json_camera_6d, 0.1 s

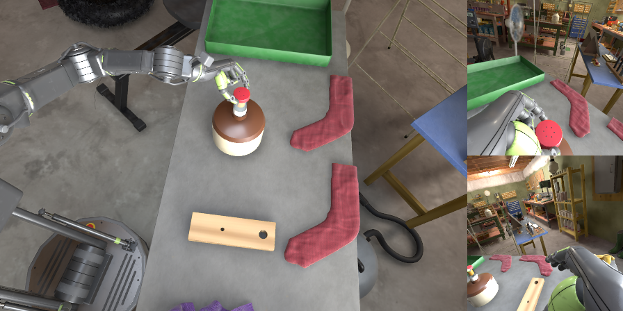R -201 242 472, 17 -42 89, 98 10 -14, 96, tips 15 -12 123, 21 106 124, 4 106 125, -13 107 122, -28 104 102. L 19 -173 864, 56 63 55, -49 78 -39, 28, tips 15 -17 124, 15 -75 126, 7 -45 63, -10 -43 56, -22 -42 51. Base. Camera 935, 4 -43 -90
{"right": {"position": [-0.201, 0.242, 0.472], "rotation": [0.028, -0.903, -0.429, 0.985, 0.099, -0.144], "gripper": 0.096, "thumb": [0.015, -0.012, 0.123], "index": [0.021, 0.106, 0.124], "middle": [0.004, 0.106, 0.125], "ring": [-0.013, 0.107, 0.122], "little": [-0.028, 0.104, 0.102]}, "left": {"position": [0.019, -0.173, 0.864], "rotation": [0.668, 0.054, -0.742, -0.495, 0.777, -0.389], "gripper": 0.028, "thumb": [0.015, -0.017, 0.124], "index": [0.015, -0.075, 0.126], "middle": [0.007, -0.045, 0.063], "ring": [-0.010, -0.043, 0.056], "little": [-0.022, -0.042, 0.051]}, "base": [0.000, 0.000, 0.000]}

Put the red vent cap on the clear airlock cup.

{"right": {"position": [-0.201, 0.242, 0.472], "rotation": [0.028, -0.903, -0.429, 0.985, 0.099, -0.144], "gripper": 0.096, "thumb": [0.015, -0.012, 0.123], "index": [0.021, 0.106, 0.124], "middle": [0.004, 0.106, 0.125], "ring": [-0.013, 0.107, 0.122], "little": [-0.028, 0.104, 0.102]}, "left": {"position": [0.019, -0.172, 0.864], "rotation": [0.668, 0.054, -0.742, -0.495, 0.777, -0.389], "gripper": 0.032, "thumb": [0.015, -0.013, 0.124], "index": [0.015, -0.079, 0.126], "middle": [0.007, -0.045, 0.063], "ring": [-0.010, -0.042, 0.056], "little": [-0.022, -0.042, 0.050]}, "base": [0.000, 0.000, 0.000]}
